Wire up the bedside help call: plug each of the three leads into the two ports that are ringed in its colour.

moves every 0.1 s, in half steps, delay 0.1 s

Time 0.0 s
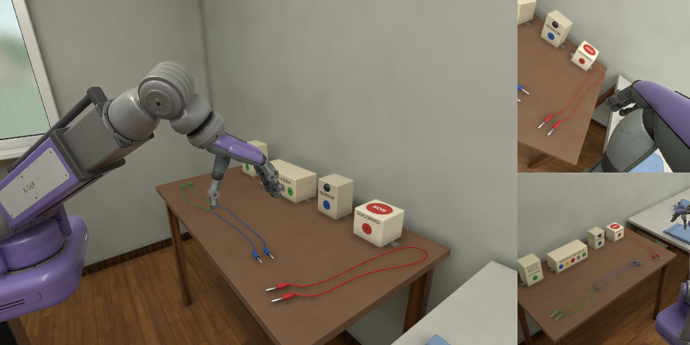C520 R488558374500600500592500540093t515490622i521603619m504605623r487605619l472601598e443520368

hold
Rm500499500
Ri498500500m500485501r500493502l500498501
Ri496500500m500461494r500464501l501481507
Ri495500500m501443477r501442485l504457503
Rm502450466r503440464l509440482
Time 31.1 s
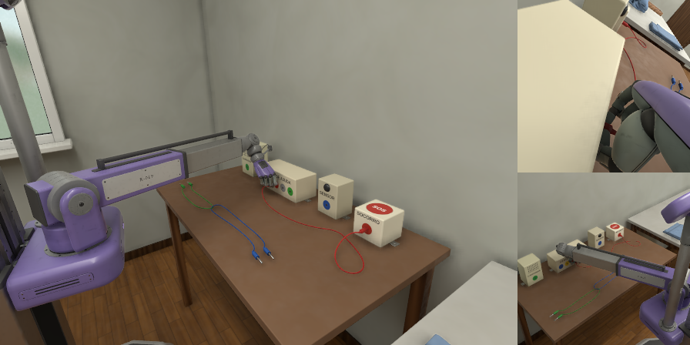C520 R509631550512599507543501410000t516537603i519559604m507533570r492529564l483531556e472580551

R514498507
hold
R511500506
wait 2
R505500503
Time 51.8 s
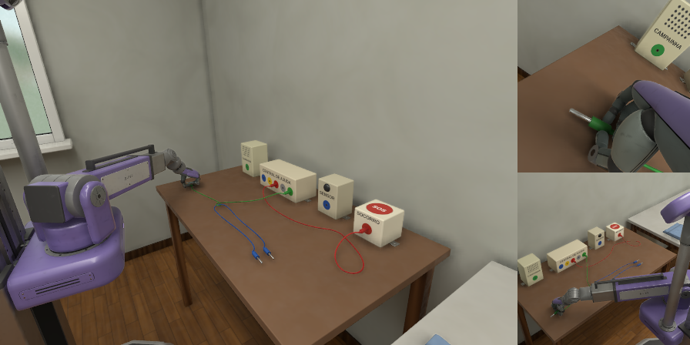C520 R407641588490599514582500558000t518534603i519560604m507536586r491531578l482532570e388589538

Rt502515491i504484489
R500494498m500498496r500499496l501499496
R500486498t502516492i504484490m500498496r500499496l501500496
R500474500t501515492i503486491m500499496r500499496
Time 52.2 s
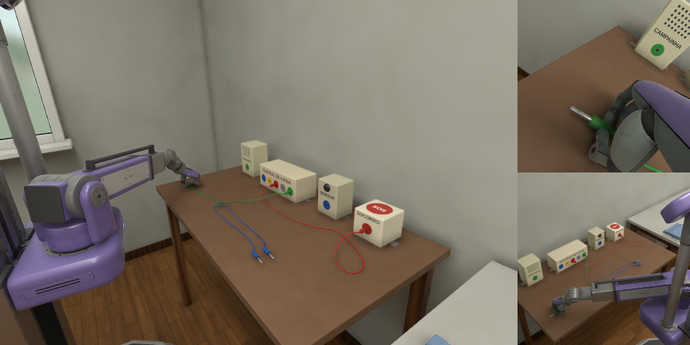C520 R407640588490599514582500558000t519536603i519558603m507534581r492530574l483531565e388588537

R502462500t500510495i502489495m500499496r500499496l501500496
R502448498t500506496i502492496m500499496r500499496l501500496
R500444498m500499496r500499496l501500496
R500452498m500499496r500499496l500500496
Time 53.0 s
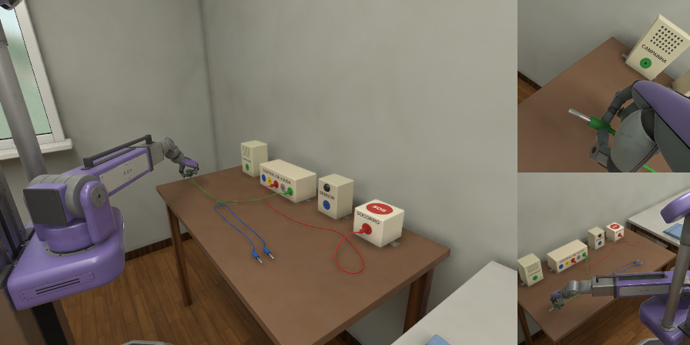C520 R407627588490599514582500558000t518536604i520559604m507532571r492528565l483531556e388577537

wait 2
B500501500
B500507500
B501520500
R498500502 B502534500
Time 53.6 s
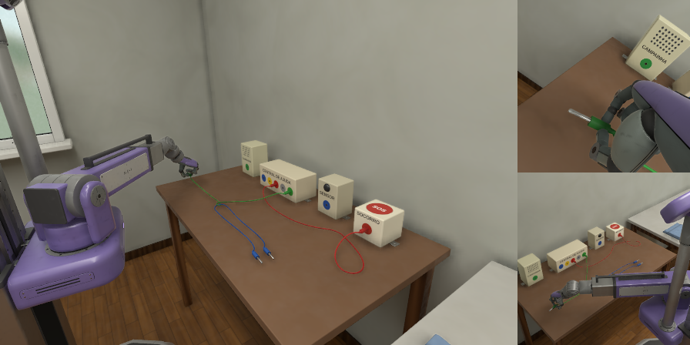C520 R406627591490598514582500558000t518536604i520559604m507532571r492528565l483531556e387577540

B503546500
B504555500
B504562500
B504564500
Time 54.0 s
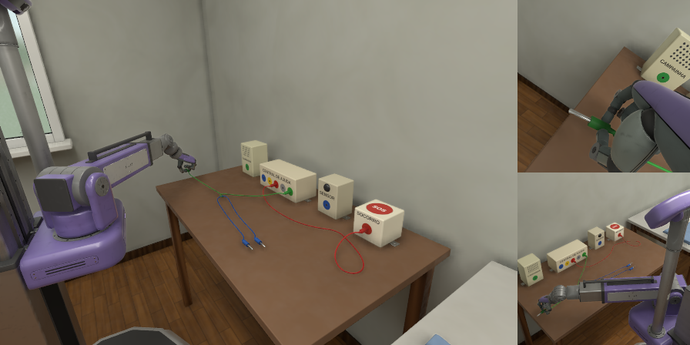C520 R399627612490599514582500558000t518536604i520559604m507532571r492528565l483531556e379577561

B504561500
B503556500
B503547501
Rt503507496i501490494r500501498 B502535501
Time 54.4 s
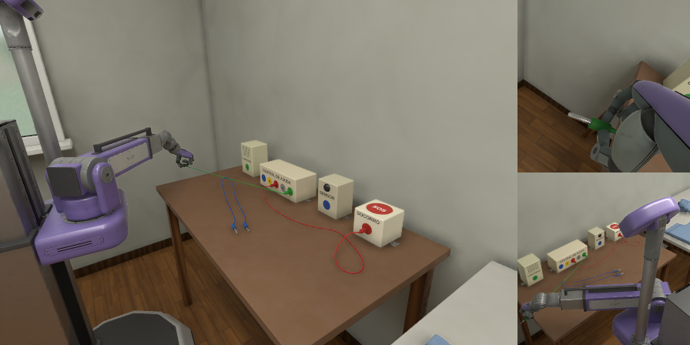C520 R391627634490599514582500558000t515537603i520559604m507532571r492528565l483531556e372577583

Rt505509495i501488493 B501521501
Rt503511494i501488492
Rt501510496i501491495l501500501
Rt501510495m500501501l501500502 B500500500
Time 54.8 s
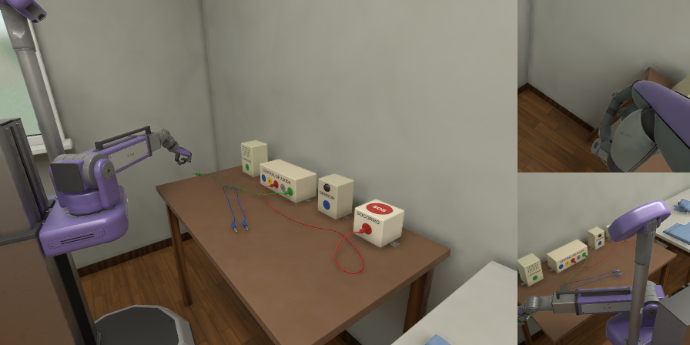C520 R388627639490599514582500558000t518542601i521551600m507532571r492529564l483531556e369577588

Rt502511494i502490494
Rt502513493i503489492
Rt502513492i503488491
Rt502513491i503488490m500500499l500500501
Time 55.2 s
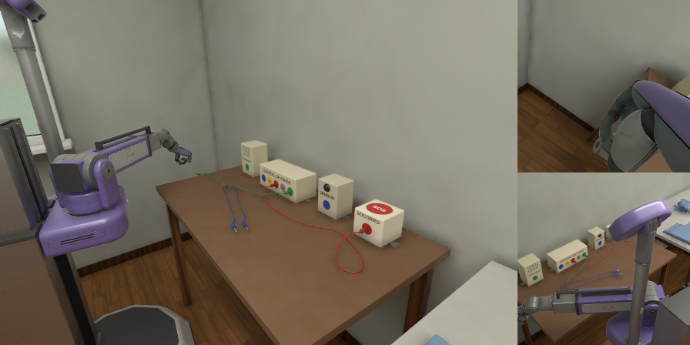C520 R388627639490599514582500558000t517543602i520551601m507533571r492529564l483531557e369577588

Ri503489490
hold
Rt502512491i503490490l501500500
Rt502511491
Rt502510491i503491490m500500499
Rt502510492i503492491
Rt502509493
Ri504493492
Rt501508494
Ri503494493
R502498498t501507494
R509498494500498500500t500501499i502500498m500500503r499500502l501500503
R520498490500496500500t499491502i500511504m500501510r499501506l500501507
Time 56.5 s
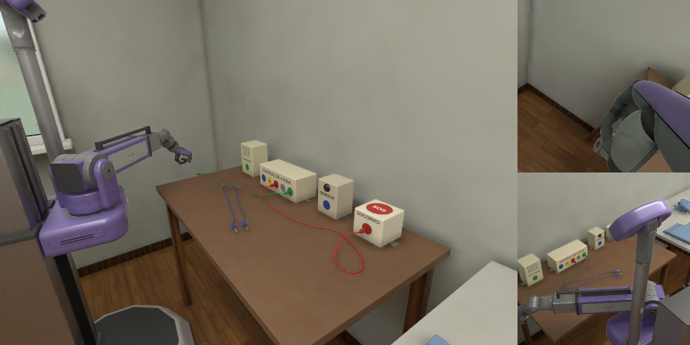C520 R389627639490599514581500558000t518543599i520552598m507533570r492529564l483531556e370577588

R539502482500492500500t499482506i499520507m499503511r499502512l499501512
R558506472498488498500i498517506m499503509
R571510465498486498500i498508503m499503508r500501506l500501506
R576512464498486498500t500498501i498500501m500501506l500501504
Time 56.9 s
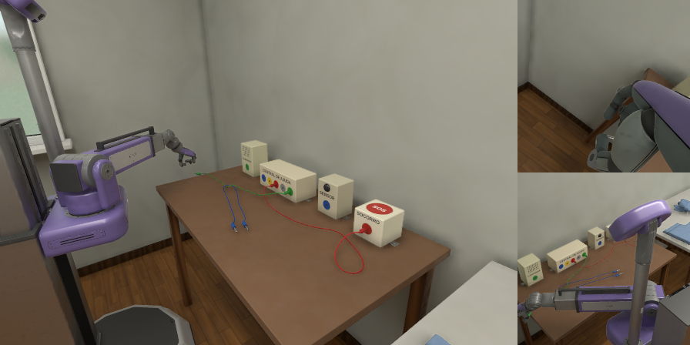C520 R397628635490599512578500563012t516526604i520571604m506535582r491531576l482532568e379578583

R571510467500486498500t501501500r500500501
R558508474500488498500i499498500
R541510480500492498500t501502499i500498500
R526512487500494498500
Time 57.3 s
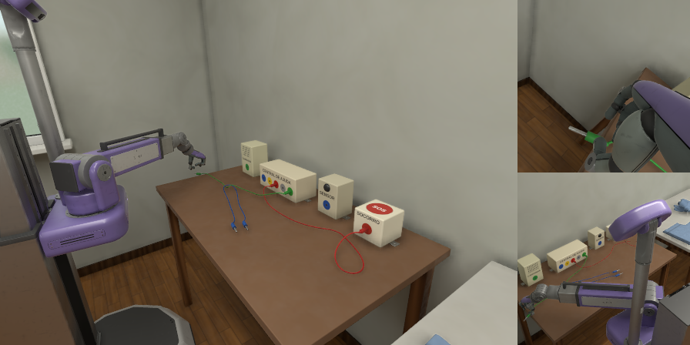C520 R410631629490599510571500570011t517526605i518569605m506536587r491531578l482532570e390580578

R511510494500496500500t500502500i500499500
R504506497
Rt500501500
hold
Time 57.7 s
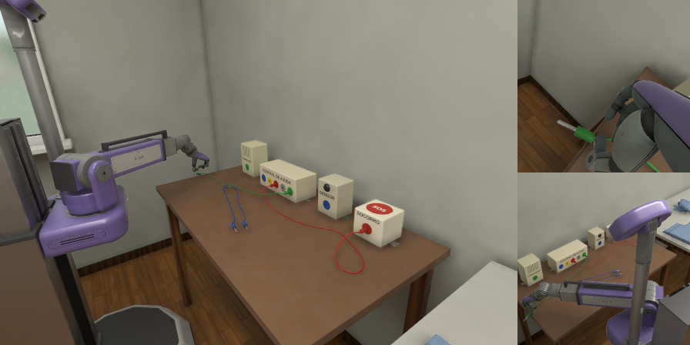C520 R412633628490599510570500572009t517528604i518568605m506536587r491531578l482532570e392582577

hold
R498502498500498498500
R494508499498494498500t500501500
R492516500498492498500
R490522500498494498500
